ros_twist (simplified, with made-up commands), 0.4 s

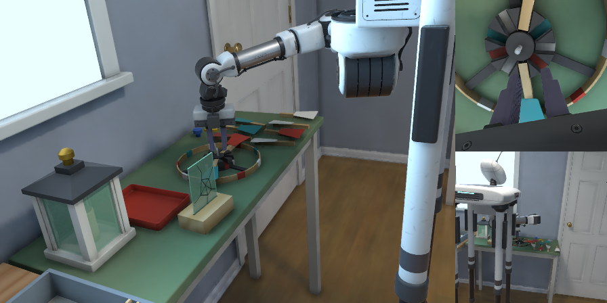R 675 -122 74, 5 -7 -100, -91 -42 -1, 24. Base. Camera 62 858 565, 47 -79 -40, -88 -47 -11

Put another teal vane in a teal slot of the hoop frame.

twist: {linear: {x: 0.002, y: -0.208, z: 0.011}, angular: {x: -0.31, y: -0.19, z: 0.60}}
gripper: {position: 0.024}
cmd_vel: {linear: {x: 0.000, y: 0.000}, angular: {z: 0.000}}
